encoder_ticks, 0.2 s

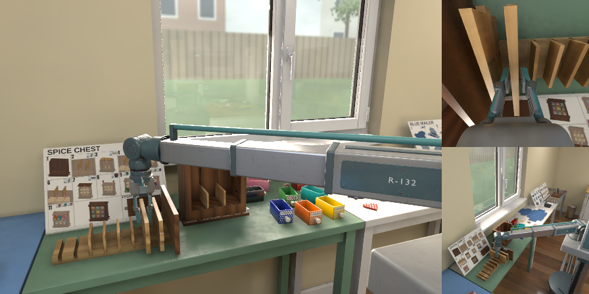R joints -44 89 202 201 0 -89 -137, 674 596 883, 0 0 -100, -1 100 0, 20. Torso joints 640. Base. Camera -250 652 1318, 92 -31 -23, -32 -95 0
1550,3058,202,201,2046,1038,494,20,640,0,0,2048

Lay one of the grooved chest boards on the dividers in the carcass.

1551,3057,201,201,2050,1042,492,0,640,0,0,2048
